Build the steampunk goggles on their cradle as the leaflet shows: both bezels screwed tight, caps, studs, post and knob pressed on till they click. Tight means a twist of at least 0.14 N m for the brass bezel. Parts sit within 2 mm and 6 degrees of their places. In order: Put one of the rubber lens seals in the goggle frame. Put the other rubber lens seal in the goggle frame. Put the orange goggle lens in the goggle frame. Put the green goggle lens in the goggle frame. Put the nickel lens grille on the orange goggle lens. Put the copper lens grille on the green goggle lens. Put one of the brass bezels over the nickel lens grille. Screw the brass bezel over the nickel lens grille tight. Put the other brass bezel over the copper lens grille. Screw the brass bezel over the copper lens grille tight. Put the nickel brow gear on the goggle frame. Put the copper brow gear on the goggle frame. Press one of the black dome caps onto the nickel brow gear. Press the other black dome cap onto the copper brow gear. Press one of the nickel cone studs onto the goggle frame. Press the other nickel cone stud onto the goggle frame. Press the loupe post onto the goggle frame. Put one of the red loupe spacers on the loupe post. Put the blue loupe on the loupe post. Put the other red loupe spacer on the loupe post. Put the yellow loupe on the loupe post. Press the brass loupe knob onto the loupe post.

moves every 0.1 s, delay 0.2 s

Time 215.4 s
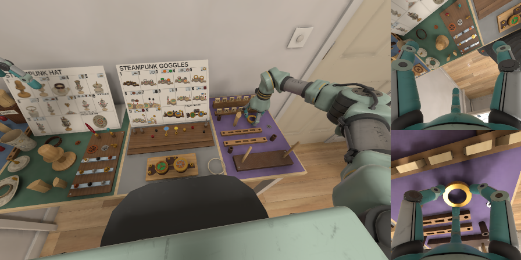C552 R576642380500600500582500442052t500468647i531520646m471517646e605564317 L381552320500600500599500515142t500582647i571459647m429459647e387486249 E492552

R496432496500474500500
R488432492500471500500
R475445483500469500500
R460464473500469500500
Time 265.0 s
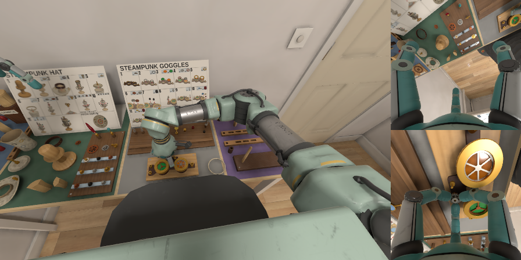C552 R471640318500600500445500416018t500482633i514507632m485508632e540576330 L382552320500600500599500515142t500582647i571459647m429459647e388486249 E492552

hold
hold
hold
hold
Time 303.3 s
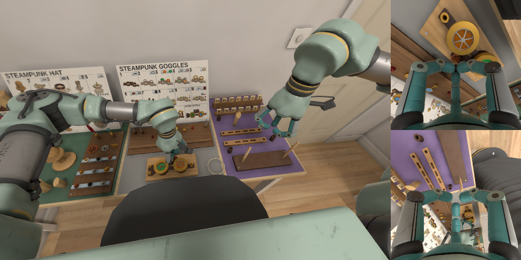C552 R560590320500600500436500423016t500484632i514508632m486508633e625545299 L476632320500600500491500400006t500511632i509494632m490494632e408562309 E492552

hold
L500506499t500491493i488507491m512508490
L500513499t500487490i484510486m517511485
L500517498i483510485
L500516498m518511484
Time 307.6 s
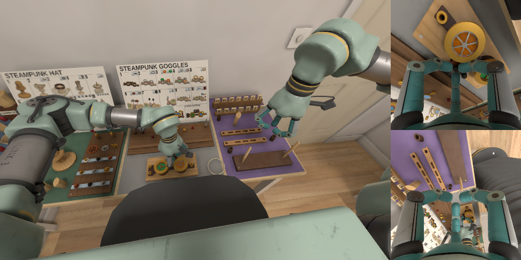C552 R560590320500600500436500423016t500484632i514508632m486508633e625545299 L477639320500600500490500400015t500514631i514492633m487492633e409566308 E492552

L484479511500499500500
L470479522500498500500t500499500m499500500
L456486533500497500500e469487486
L448491540500496500500e469492484
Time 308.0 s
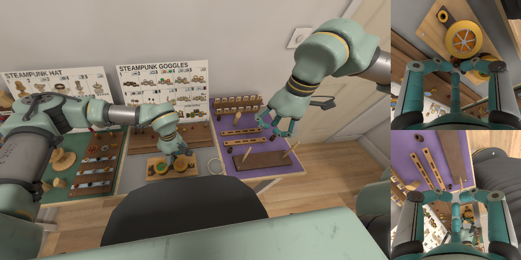C552 R560590320500600500436500423016t500484632i514508632m486508633e625545299 L475635321500600500490500400017t500518633i514492633m487491633e407563308 E492552

L444496543500496500500t500499500
L442498544500496500500
L442499545501496500500
L442499544501496500500
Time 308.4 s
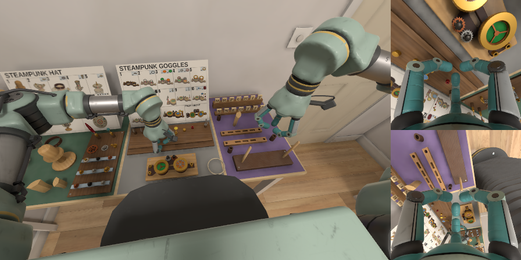C552 R560589320500600500437500423016t500484632i514508632m486508633e625545299 L460632332500600499494499400017t500516633i514492633m486491633e398559303 E492552

L445499542501496500500
L449501538
L461505529501498500500
L473509520
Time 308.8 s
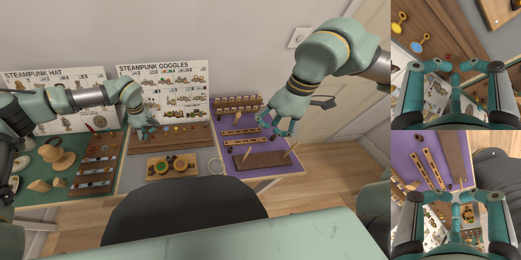C552 R560589320500600500436500423016t500484632i514508632m486508633e625545299 L442632347500600500499500400016t500516633i514492633m486491633e392557299 E492552

L485508510
hold
hold
hold
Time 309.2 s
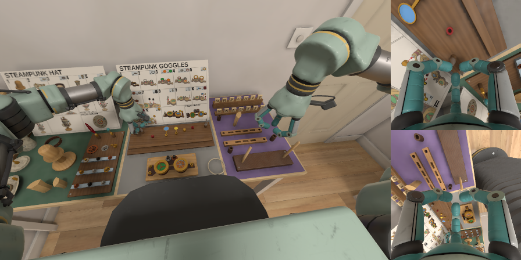C552 R560589320500600500436500423016t500484632i514508632m486508633e626545299 L431634355501600500501500400016t500516633i514492633m486491633e391558299 E492552

L503504500t500501500i501499500m499500500
L506509501
L507515501
L504516501t500501500
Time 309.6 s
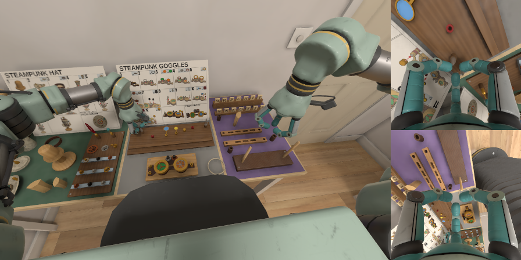C552 R560589320500600500436500423016t500484632i514508632m486508633e626545299 L431635356500600500501500400017t500516633i514492633m486491633e391559299 E492552

L501512500
L500506499
L499501499500500500500
hold
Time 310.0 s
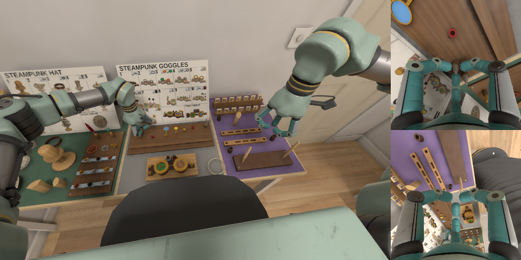C552 R560589320500600500436500423016t500484632i514508632m486508633e625545299 L433640356500600500501500400019t500517633i515491633m485491633e393562300 E492552

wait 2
Lt500495500i496503500m505503500
hold
Lt500495500i496503500
Lt500495500i495503500m505503500
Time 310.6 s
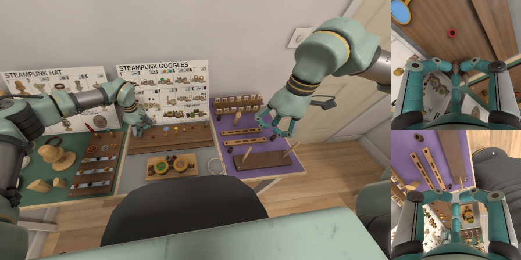C552 R560589320500600500436500423016t500484632i514508632m486508633e625545299 L432641356500600500501500400015t500515633i513492633m487492633e393562300 E492552

Lt500495500i495503500m505503500
Lt500500499i499500499m501501499
Lt500497497i495503495m506503495
Lt500493493i490506490m510506490
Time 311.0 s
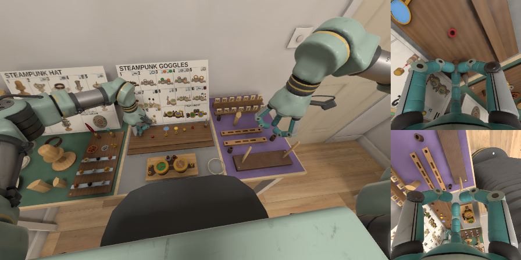C552 R560589320500600500436500423016t500484632i514508632m486508633e626545299 L432640356500600500501500400006t500511634i510494634m491495634e393562300 E492552

Lt500490493i487507489m513507489
Lm513507489
hold
Li488508490
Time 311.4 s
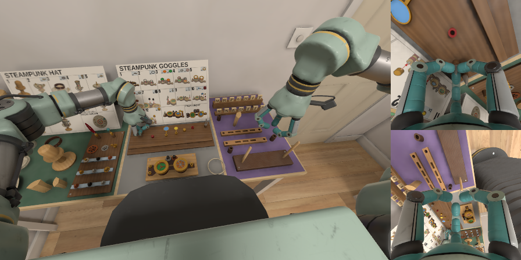C552 R560589320500600500436500423016t500484632i514508632m486508633e626545299 L432641356500600500501500400006t500511632i510494632m491495633e394562300 E492552

L500496499
L500491499
L500486498
L500482497
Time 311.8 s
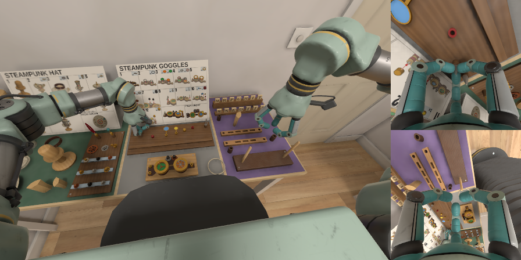C552 R560589320500600500436500423016t500484632i514508632m486508633e626545299 L432640356500600500501500400006t500511632i510494632m491495633e393562300 E492552

L502479492500499500500
L506476484500498500500
L511477472500495500500
L518483457500493500500e485495489
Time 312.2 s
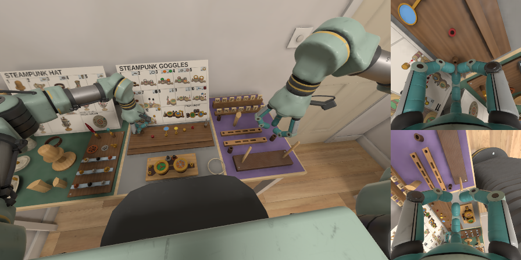C552 R560589320500600500436500423016t500484632i514508632m486508633e625545299 L433635355500600500501500400006t500511632i510494632m491495633e392559300 E492552

L522491444500491500500e484503487
L525496437500490500500
L526498435499489500500
L527499435499489500500
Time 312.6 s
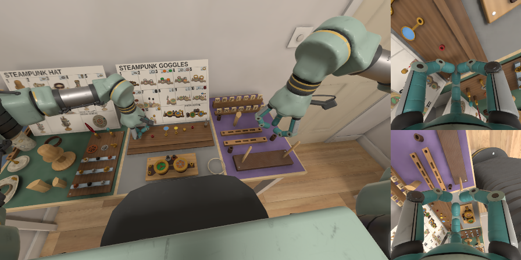C552 R560589320500600500436500423016t500484632i514508632m486508633e625545299 L439630342500600500509500400006t500511632i510494632m491495633e388556296 E492552

L526500436499489500500
L524500440500490500500
L520503450500492499500
L514507463
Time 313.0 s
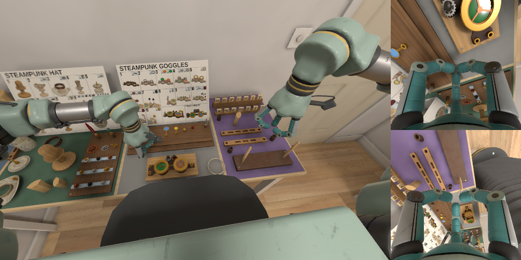C552 R560589320500600500436500423016t500484632i514508632m486508633e626545299 L448630321499600500521500402006t500511632i510494632m491495633e385559293 E492552

L509509477499497499500m514506488
hold
hold
hold
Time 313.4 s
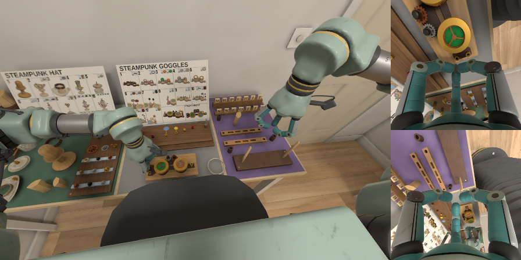C552 R560589320500600500436500423016t500484632i514508632m486508633e625545299 L453632310500600500527500404006t500511632i510494632m491495633e385562293 E492552

hold
L499505499t500489492i486510488m516508486
L499511499t500486489i482512483m521510481
L499514499i481513482m521510480
L499513499t500485488
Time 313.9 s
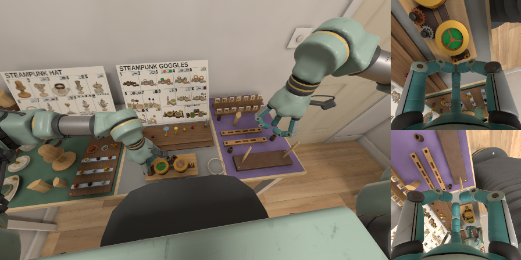C552 R560589320500600500436500423016t500484632i514508632m486508633e625545299 L453633309500600500527500404006t500511632i510494632m491495633e385563293 E492552

L499508499
hold
L500501499501500500500m521510479
hold
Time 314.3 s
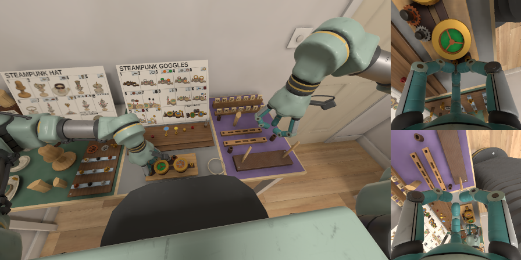C552 R560589320500600500436500423016t500484632i514508632m486508633e625545299 L453638309500600499527499404006t500511632i510494632m491495633e386566293 E492552

hold
hold
L500502499
L500505499
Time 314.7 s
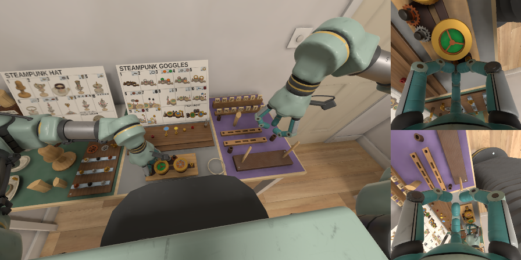C552 R560589320500600500436500423016t500484632i514508632m486508633e625545299 L453638309500600500527500404006t500511632i510494632m491495633e386567293 E492552

L500507499
L499507499
L499506499
hold
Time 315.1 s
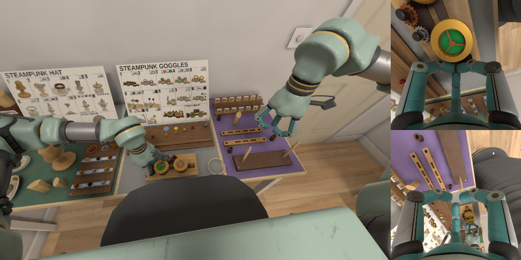C552 R560589320500600500436500423016t500484632i514508632m486508633e625545299 L453640310500600500527500404006t500511632i510494632m491495633e386567293 E492552

hold
hold
L500501499
L500497498
L500496498
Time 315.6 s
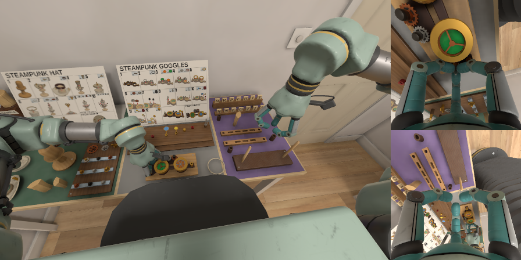C552 R560589321500600500436500423016t500484632i514508632m486508633e625545299 L453640310500600501527500404006t500511632i510494632m490495632e385568293 E492552

hold
hold
hold
hold
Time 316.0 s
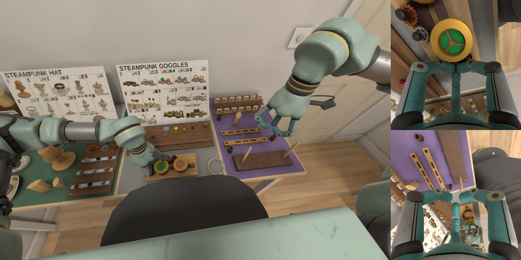C552 R560589320500600500436500423016t500484632i514508632m486508633e625545299 L453639309500600500527500404006t500511632i510494632m491495633e386567293 E492552

L500498499
hold
L500499499
L500500499
L500501499
hold
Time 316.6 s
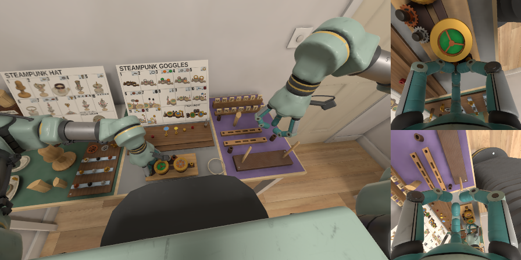C552 R560589320500600500436500423016t500484632i514508632m486508633e625545299 L453639309500600500527500404006t500511632i510494632m491495632e386567293 E492552

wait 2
L500499499i482514482m522510479
hold
Lt500489492i485511487m518508485
Lt500496497i495504496m507503495
Lt500501500i501500500m499500500
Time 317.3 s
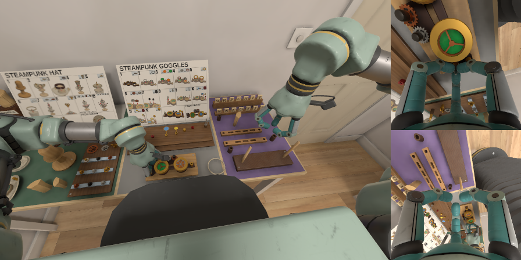C552 R560589320500600500436500423016t500484632i514508632m486508633e626545299 L453639309500600500527500404007t500511632i510494632m490495633e386567293 E492552

Lt500502500i502499500m498499500
Lt500504500i503498500m497498500
Lt500504500i503498500m497498500
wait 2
L499498499m499499500
L499491499
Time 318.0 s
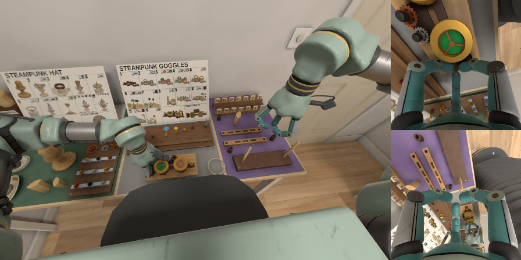C552 R560589320500600500436500423016t500484632i514508632m486508633e625545299 L453639309500600500527500404015t500516632i513492632m487493633e386567293 E492552

L498482501
L493473510e495483499
L485468521e492480496
L475475536
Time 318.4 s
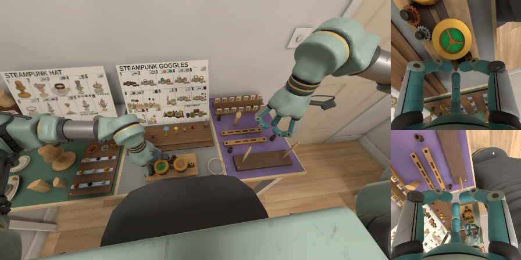C552 R560589320500600500436500423016t500484632i514508632m486508633e625545299 L453637310500600500527500404016t500516632i513492633m486492633e385566293 E492552

L466484547
L461493555500499500500
L459497558
L459499558
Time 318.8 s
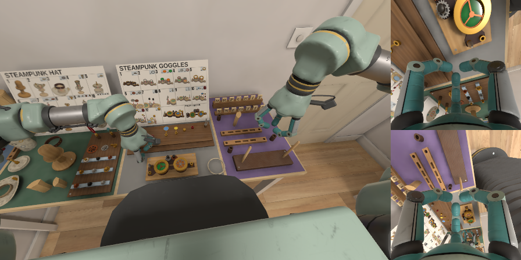C552 R560589320500600500436500423016t500484632i514508632m486508633e625545299 L445629322500600500527500404016t500516632i513492633m486492633e382560291 E492552

L460499558
L462499555
L465501550
L472505538
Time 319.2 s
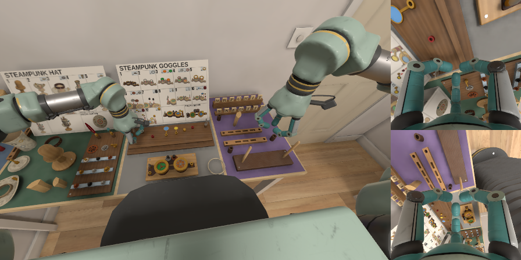C552 R560589320500600500436500423016t500484632i514508632m486508633e626545299 L431629341500600500528499404016t500516632i513492633m486492633e382557291 E492552

L481508526501499501500
L490508513
L496504505
hold
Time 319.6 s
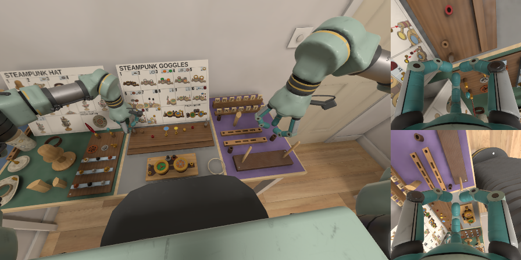C552 R560589320500600500436500423016t500484632i514508632m486508633e626545299 L423631353500600500529500404016t500516632i513492633m486492633e385557294 E492552

hold
hold
L503507501t500502500i502499500m499499500
L506515503
L506522503
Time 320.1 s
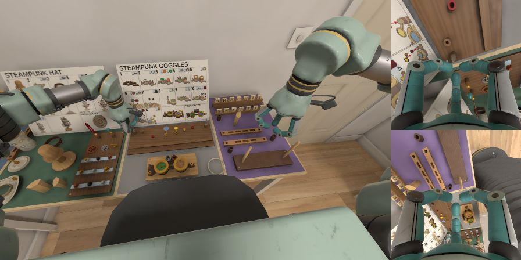C552 R560589320500600500436500423016t500484632i514508632m486508633e626545299 L422632354500600500529500404016t500516632i513492633m486492633e386557295 E492552

L504523501i501500500
L501517499
hold
hold
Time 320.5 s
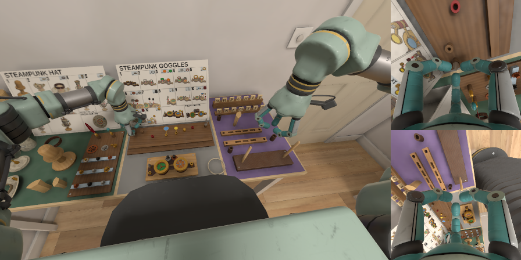C552 R560589320500600500436500423016t500484632i514508632m486508633e625545299 L424639355499600500529500404019t500518632i515491633m485491633e388561296 E492552

hold
hold
Lt500495500i496502500m504503500
hold
Li496503500m505503500
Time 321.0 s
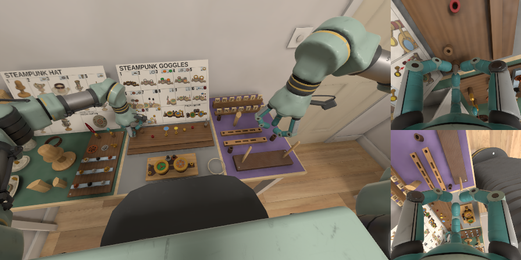C552 R560589320500600500436500423016t500484632i514508632m486508633e626545299 L424640355500600500529500404019t500518632i515491633m485491633e389563296 E492552

Lt500496501i496503500m505503500
Lt500496501i496503500m505503500
Lt500496500i499500500m501500499
L500499499t500499498i496502497m504502496
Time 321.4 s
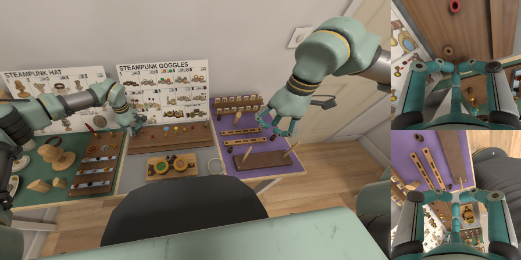C552 R560589320500600500436500423016t500484632i514508632m486508633e626545299 L424640355500600500529500404008t500512633i511494633m490495633e389563296 E492552

Lt500495495i491505493m509505492
Lt500493494i488507490m512507490
Lt500494496i490505493m510506493
hold
